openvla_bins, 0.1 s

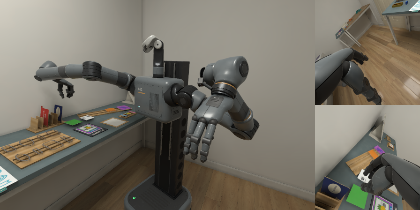R -647 -64 1101, -13 95 29, 50 -18 84, 21, tips 16 28 124, 25 66 125, 6 66 124, -13 40 67. L 122 104 429, -3 96 27, 67 -18 72, 96, tips 17 13 122, 29 -106 123, 6 -107 125, -18 -107 121. Base. Camera 1257, 3 -96 -27

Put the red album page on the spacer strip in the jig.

125 130 118 131 128 132 55 128 128 128 128 128 128 128 128 128 128 128 128 128 128 128 128 128 128 255 128 128 128 128 128 128 128 128 128 128 128 128 128 128 128
